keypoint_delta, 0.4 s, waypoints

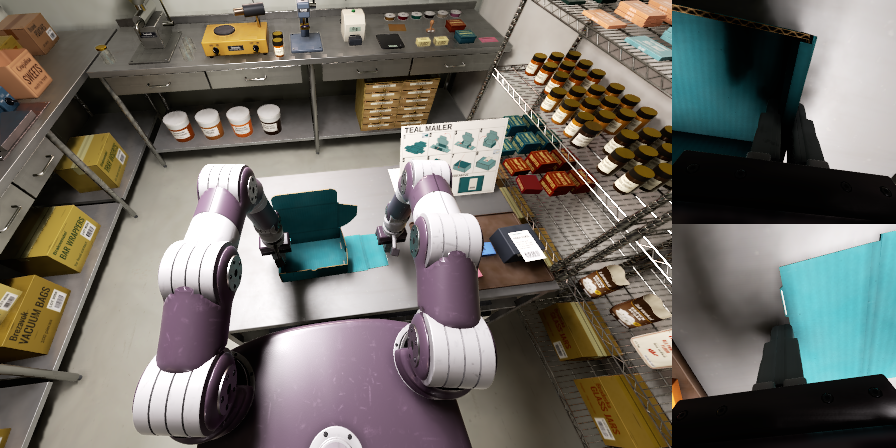R 188 888 489, 0 100 0, -99 0 -15, 0. L -195 854 430, 0 100 0, -99 0 -16, 13. Base. Head -8 56. Camera 901, 0 83 56, 100 0 0

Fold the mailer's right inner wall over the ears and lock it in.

R489466499499501499499500499 L500504499513500503488500499 B500500500
